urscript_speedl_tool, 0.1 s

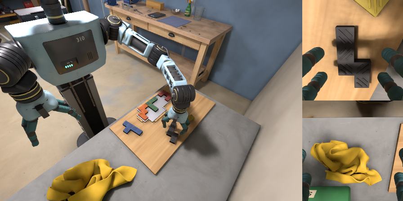R -293 387 247, 0 100 0, 68 0 73, 112, tips 19 -66 131, 19 66 131, -19 66 131, -19 -66 131. L 133 577 372, 0 100 0, 90 0 -44, 70, tips 19 43 131, 19 -43 131, -19 -43 131, -19 43 131. Base. Camera 634, 2 73 68, 100 -3 0

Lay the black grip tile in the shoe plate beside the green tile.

speedl(in_tool([0.000, 0.000, 0.000, 0.00, 0.00, 0.00]), a=5) # right
rq_move(0) # right
set_thumb([0.000, 0.000, 0.000]) # right
set_index([0.000, 0.000, 0.000]) # right
set_middle([0.000, 0.000, 0.000]) # right
set_ring([0.000, 0.000, 0.000]) # right
speedl(in_tool([0.002, -0.002, 0.068, 0.00, 0.00, 0.00]), a=5) # left
rq_move(99) # left
set_thumb([0.000, -0.031, 0.000]) # left
set_index([0.000, 0.027, 0.000]) # left
set_middle([0.000, 0.027, 0.000]) # left
set_ring([0.000, -0.027, 0.000]) # left
set_base([0.000, 0.000, 0.00])
